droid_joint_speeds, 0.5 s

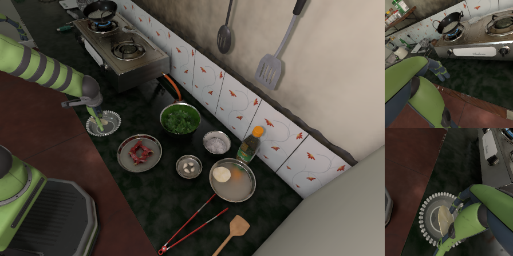R joints 105 -15 61 136 41 37 -108, 355 -432 80, -16 -12 -98, 83 52 -20, 55, tips 15 -9 144, 15 88 144, 6 34 73. L joints -46 20 2 100 -50 57 68, 517 -65 297, 0 0 -100, -100 0 0, 118, tips 15 27 141, 23 -110 144, 6 -110 144. Torso joints 369. Camera -156 -846 780, 62 2 -78, 12 -99 7

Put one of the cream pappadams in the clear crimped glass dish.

[0.23, 0.64, 0.47, -0.20, -0.98, 0.05, 1.12, 0.56, 0.000, 0.000, 0.000, 0.000, 0.000, 0.000, 0.000, 0.000, 0.000, 0.00, 0.00, 0.00, 0.01, 0.00, 0.00, 0.00, 0.00, 0.000, 0.000, 0.000, 0.000, 0.000, 0.000, 0.000, 0.000, 0.000, 0.002]
